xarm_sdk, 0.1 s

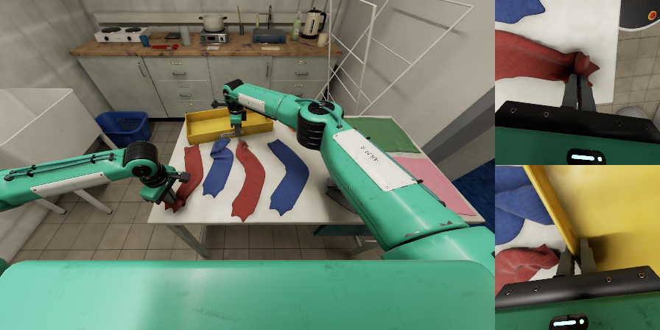R 753 50 892, 0 0 -100, 100 2 0, 10. L 393 265 901, -2 0 -100, -96 28 2, 4. Base. Head 0 52. Camera 130 2 1425, 62 0 -79, 0 -100 0
right.set_servo_cartesian([752.7, 50.4, 891.6, 179.8, 0.2, 91.4])
right.set_gripper_position(74)
left.set_servo_cartesian([393.5, 264.9, 900.7, 179.0, -0.2, -106.3])
left.set_gripper_position(29)
base.move(0.0, 0.0, 0.0)
head.move(-0.1, 51.6)

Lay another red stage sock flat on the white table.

right.set_servo_cartesian([753.1, 49.7, 886.3, 179.7, 0.1, 90.4])
right.set_gripper_position(2)
left.set_servo_cartesian([406.2, 266.9, 891.2, 179.2, -0.3, -107.7])
left.set_gripper_position(42)
base.move(0.0, 0.1, 0.0)
head.move(0.0, 51.6)
